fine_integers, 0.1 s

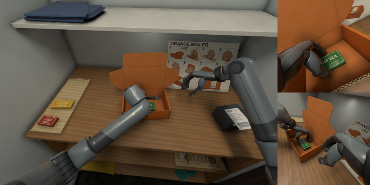R 565 -241 168, -14 36 -92, 84 53 9, 30, tips 17 23 123, 26 70 125, 6 70 124, -15 71 121. L 584 -28 35, 0 -18 -98, -100 -4 1, 67, tips 17 -5 124, 27 -88 125, 6 -88 124, -16 -88 121. Base. Head 0 46. Camera 131 0 596, 70 0 -72, 0 -100 0
56507,-24097,16799,-13353,-24794,-3755,3014,1711,2337,12344,2561,7003,12495,560,6999,12427,-1469,7056,12110,58444,-2779,3457,21731,-20785,1908,6654,1678,-481,12355,2730,-8785,12502,560,-8783,12448,-1627,-8799,12096,0,0,0,-11,7990

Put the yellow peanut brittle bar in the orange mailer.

56491,-24094,16821,-13353,-24796,-3757,3061,1718,2302,12349,2547,7025,12499,560,6929,12432,-1516,7129,12113,58261,-2290,8541,21724,-20798,1917,6698,1669,-479,12357,2747,-8805,12502,560,-8804,12450,-1647,-8818,12096,2,0,-1,-14,7991
